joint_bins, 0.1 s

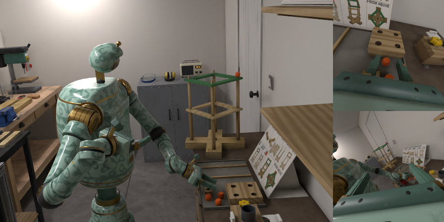R joints -13 48 58 119 -71 103 -62, 285 -362 488, 36 93 -7, 90 -37 -23, 110. L joints 38 8 -75 80 -2 -81 -72, 534 9 82, 87 3 -49, 3 -100 0, 46. Torso joints 413. Base. Camera 625 -1446 911, -19 94 -30, 98 18 -7

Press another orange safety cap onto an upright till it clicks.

128 128 128 128 128 128 128 255 131 124 125 114 124 138 131 106 128 128 128 128
